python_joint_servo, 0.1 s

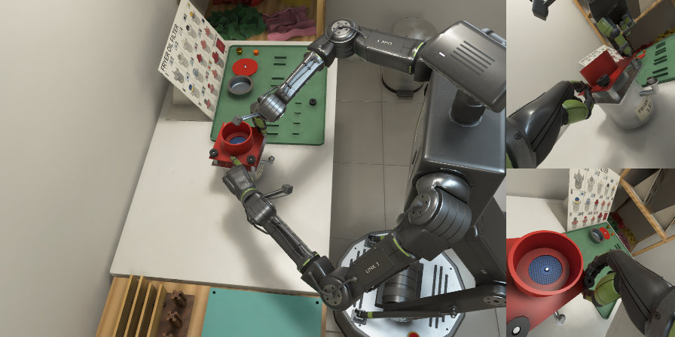R joints 87 21 -100 84 56 -97 119, 560 -144 926, -1 0 -100, 58 -81 -1, 26, tips 14 26 124, 24 67 125, 7 67 125, -10 40 63, -21 39 56. L joints 32 23 -41 85 59 -26 -23, 591 30 875, 41 -41 -82, -59 56 -58, 0, tips 33 -78 95, 29 -110 122, 5 -40 64, -10 -38 58, -22 -37 55. Torso joints 446. Base. Camera 199 757 2087, 24 -52 -82, -95 -29 -9
right.servo_j([1.512, 0.373, -1.749, 1.473, 0.979, -1.689, 2.083])
right.gripper.move(0.026)
right.move_thumb(0.014, 0.026, 0.124)
right.move_index(0.024, 0.067, 0.125)
right.move_middle(0.007, 0.067, 0.125)
right.move_ring(-0.010, 0.040, 0.063)
right.move_little(-0.021, 0.039, 0.056)
left.servo_j([0.551, 0.408, -0.707, 1.480, 1.031, -0.446, -0.400])
left.gripper.move(0.000)
left.move_thumb(0.033, -0.078, 0.095)
left.move_index(0.029, -0.110, 0.122)
left.move_middle(0.005, -0.040, 0.064)
left.move_ring(-0.010, -0.038, 0.058)
left.move_little(-0.022, -0.037, 0.055)
torso.move(0.446)
base.move(0.000, 0.000, 0.000)

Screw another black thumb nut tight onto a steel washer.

right.servo_j([1.548, 0.526, -1.802, 1.659, 0.883, -1.405, 1.746])
right.move_middle(0.007, 0.066, 0.124)
left.servo_j([0.552, 0.405, -0.710, 1.471, 1.023, -0.455, -0.398])
left.move_index(0.028, -0.104, 0.124)
left.move_little(-0.022, -0.038, 0.055)
